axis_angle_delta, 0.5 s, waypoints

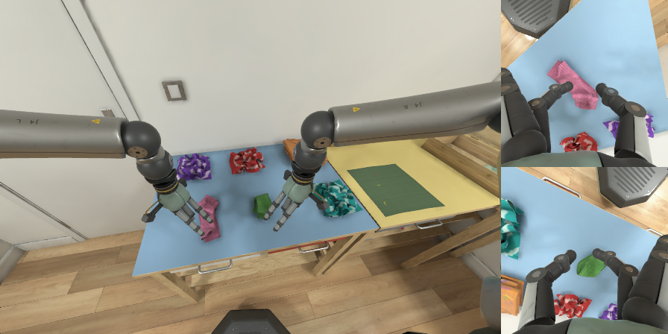R 451 -155 925, 0 0 -100, -59 81 0, 24, tips 0 -22 145, 23 102 129, 0 20 147, -23 102 129. L 439 218 911, 0 0 -100, 48 88 0, 35, tips 0 27 145, 23 -103 129, 0 -25 146, -23 -100 131. Base. Camera 137 -2 1414, 73 -2 -69, -3 -100 0

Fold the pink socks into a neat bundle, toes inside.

right gripper: 2.4; thumb: 0.0 0.0 0.0; index: 0.0 0.0 0.0; middle: 0.0 0.0 0.0; ring: 0.0 0.0 -0.1
left position: -0.2 -4.9 -4.0; rotation: 0.00 0.00 -1.00 32.0; thumb: 0.0 0.0 0.0; index: 0.0 0.0 0.0; middle: 0.0 0.0 0.0; ring: 0.0 -0.3 -0.3
base: 0.0 0.0 0.0
